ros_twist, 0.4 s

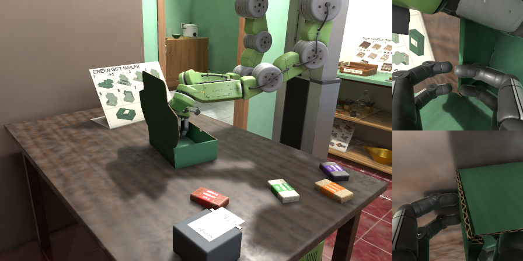R 468 -160 15, 30 8 -95, 5 99 10, 6, tips 18 -5 127, 18 17 133, -18 19 134, -18 -2 130. L 555 -159 80, 20 -73 -66, -2 67 -75, 2, tips 18 3 120, 18 -15 130, -18 -15 130, -18 11 128. Base. Camera 1003 1071 544, -43 -83 -35, -89 45 2

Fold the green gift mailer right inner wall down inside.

right_twist: {linear: {x: 0.000, y: 0.001, z: -0.002}, angular: {x: 0.00, y: 0.00, z: 0.00}}
right_gripper: {position: 0.000}
right_thumb: {thumb_x: 0.000, thumb_y: 0.000, thumb_z: 0.000}
right_index: {index_x: 0.000, index_y: 0.000, index_z: 0.000}
right_middle: {middle_x: 0.000, middle_y: 0.000, middle_z: 0.000}
right_ring: {ring_x: 0.000, ring_y: 0.000, ring_z: 0.000}
left_twist: {linear: {x: 0.000, y: 0.000, z: -0.003}, angular: {x: 0.00, y: 0.00, z: 0.00}}
left_gripper: {position: 0.028}
left_thumb: {thumb_x: 0.000, thumb_y: 0.024, thumb_z: 0.010}
left_index: {index_x: 0.000, index_y: 0.000, index_z: 0.000}
left_middle: {middle_x: 0.000, middle_y: 0.000, middle_z: 0.000}
left_ring: {ring_x: 0.000, ring_y: 0.006, ring_z: 0.005}
cmd_vel: {linear: {x: 0.000, y: 0.000}, angular: {z: 0.000}}
